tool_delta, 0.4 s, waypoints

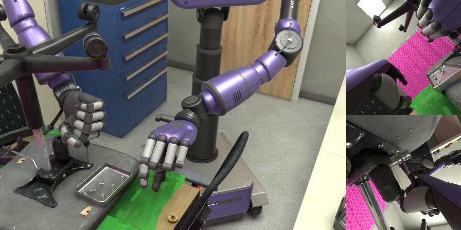R -310 665 980, -16 -34 -93, 93 26 -26, 0, tips 61 113 179, 36 73 111, 10 66 114, -18 66 103, -39 65 96. L -45 811 921, -23 71 -67, 32 70 64, 25, tips 26 -46 218, 37 -119 220, 3 -76 130, -18 -70 116, -37 -69 104. Camera 1605, 1 52 86, 100 -2 0

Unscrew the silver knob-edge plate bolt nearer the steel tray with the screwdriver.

R512498494490483485500t499501499i500497493m500514498r500500500l501501499 L501500503500500500499t500500500i498500500m500500500r500500500l501500500
